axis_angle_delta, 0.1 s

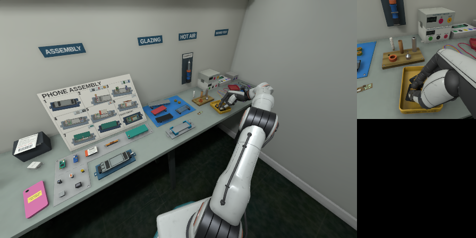R 687 -409 24, 13 57 -81, 98 -22 0, 0, tips 21 52 177, 23 78 178, 9 64 89, -15 60 80, -31 60 72. Camera 23 130 581, 73 -22 -65, -29 -96 0

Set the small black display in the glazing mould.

position: 0.0 0.0 0.0; gripper: 0.5; thumb: 0.0 -0.4 0.0; index: -0.1 0.7 0.0; middle: 0.0 -0.1 0.7; ring: 0.0 -0.3 0.8; little: 0.0 -0.2 0.5
